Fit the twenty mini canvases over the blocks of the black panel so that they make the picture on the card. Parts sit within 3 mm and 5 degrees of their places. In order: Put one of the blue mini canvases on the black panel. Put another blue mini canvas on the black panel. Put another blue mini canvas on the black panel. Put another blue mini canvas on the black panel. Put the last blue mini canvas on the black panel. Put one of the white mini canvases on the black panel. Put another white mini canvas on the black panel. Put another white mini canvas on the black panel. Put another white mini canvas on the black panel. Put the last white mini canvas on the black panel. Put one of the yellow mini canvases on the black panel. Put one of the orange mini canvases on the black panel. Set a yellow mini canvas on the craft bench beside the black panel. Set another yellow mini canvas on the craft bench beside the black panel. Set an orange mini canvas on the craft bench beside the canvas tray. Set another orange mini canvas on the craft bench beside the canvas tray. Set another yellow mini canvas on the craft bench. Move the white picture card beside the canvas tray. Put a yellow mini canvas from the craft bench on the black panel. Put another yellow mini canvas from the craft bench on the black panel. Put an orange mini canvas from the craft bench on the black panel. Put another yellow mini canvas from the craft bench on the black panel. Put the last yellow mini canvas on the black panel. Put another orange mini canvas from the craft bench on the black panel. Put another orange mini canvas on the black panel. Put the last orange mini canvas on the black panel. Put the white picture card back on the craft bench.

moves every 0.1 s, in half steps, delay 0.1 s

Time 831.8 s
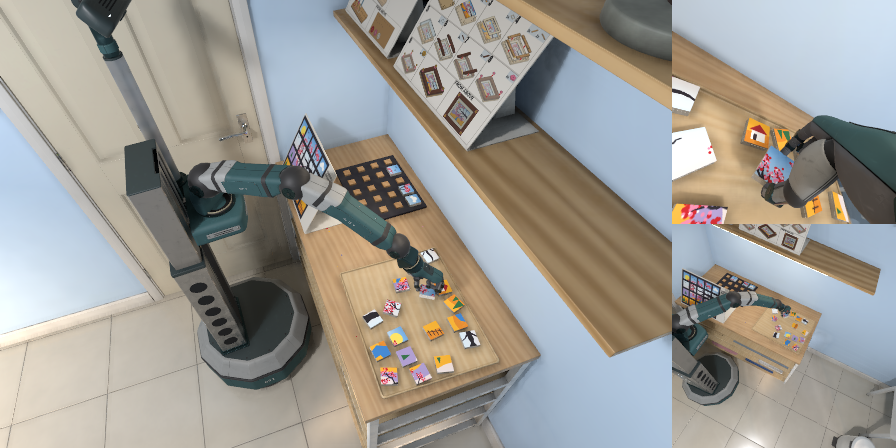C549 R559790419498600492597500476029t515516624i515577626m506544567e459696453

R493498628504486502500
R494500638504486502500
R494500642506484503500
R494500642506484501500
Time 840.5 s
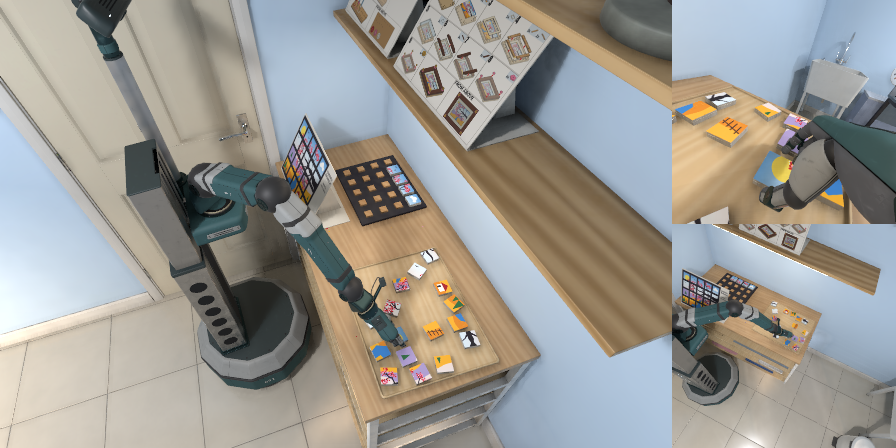C549 R530799383541590518539500408037t515511624i515583626m506544574e446688434

R500506500
R500502500
R500500500500500500500
Rt500505500i500495500
hold
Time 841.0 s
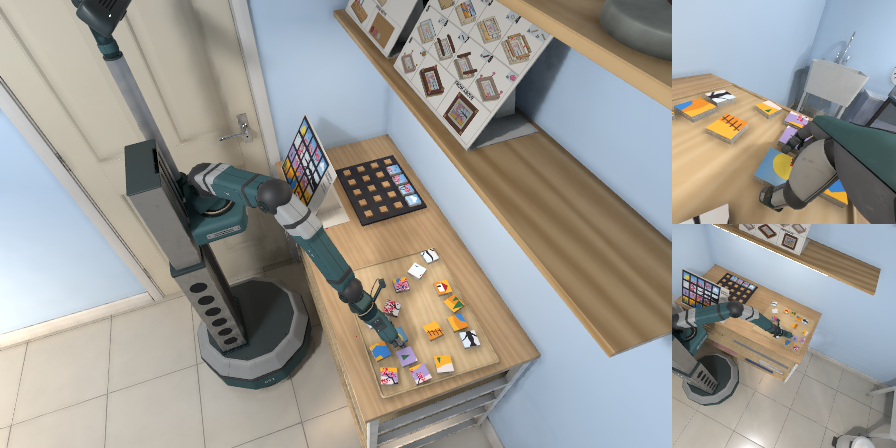C549 R530800383541590518539500408037t515511624i515583626m506544574e447690434

Ri500495500
Rt500504500i500495500
Rt501500500i500499500
Rt500504499i500495499m500500499
R500498500t500505499m500500497
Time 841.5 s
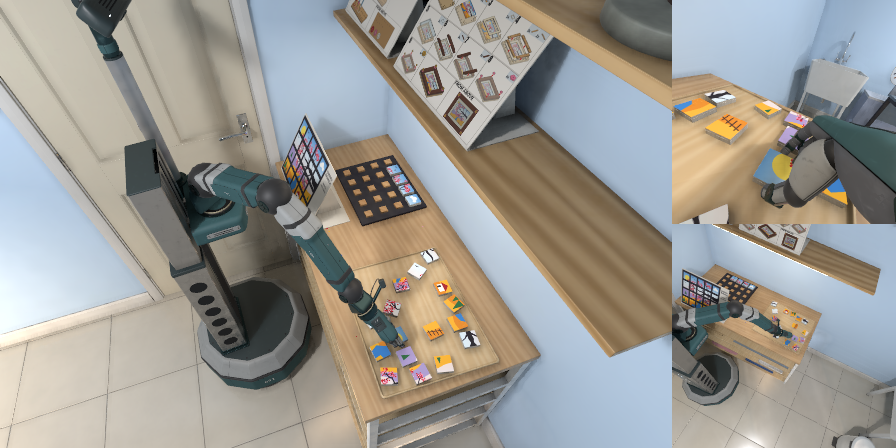C549 R530800383541590517539500408030t515515624i515578626m506544574e447690434

R500482500t500506499i501494499
R500462502t500506500m500500497
R499448508m500500497
R498450520500498500500i500495500m500500497
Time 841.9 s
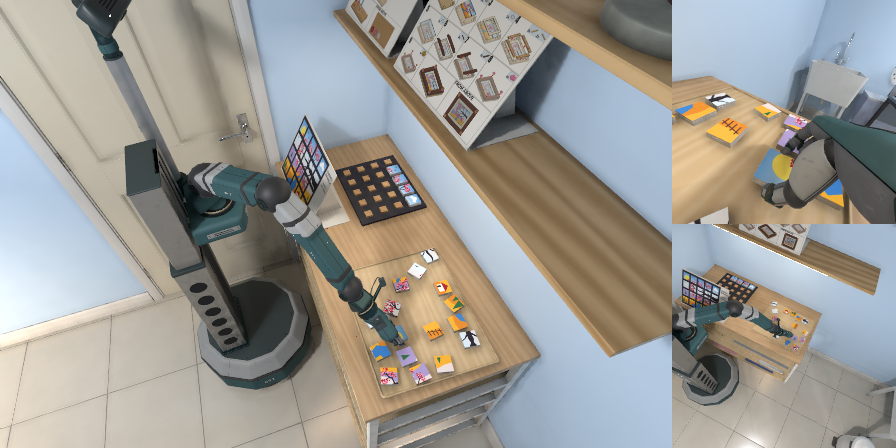C549 R530797383541590517539500408030t515516624i515577625m506544571e446687435

R493468550500494500500m500500497
R489488585500490500500
R486498617500484500500
R484500633500482500500
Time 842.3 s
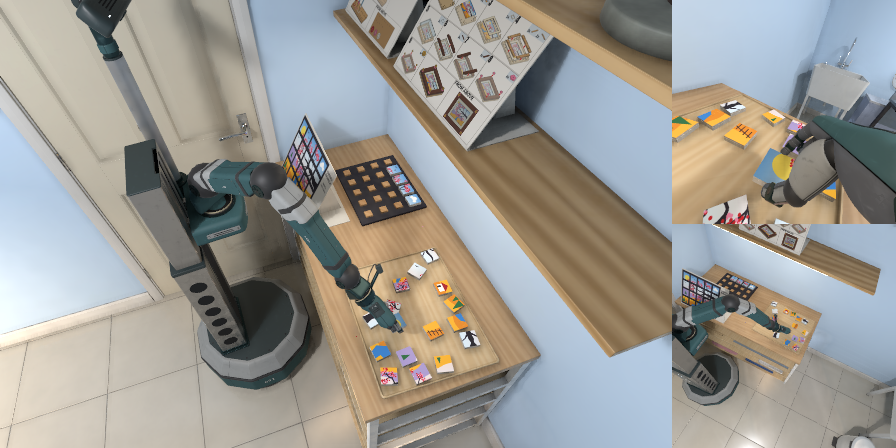C549 R529790392541589519543500410029t515516624i515577626m506544568e444678439

R484500639500480500500
R486500641502480502500
R485500643502478502500
R485502645502476500500
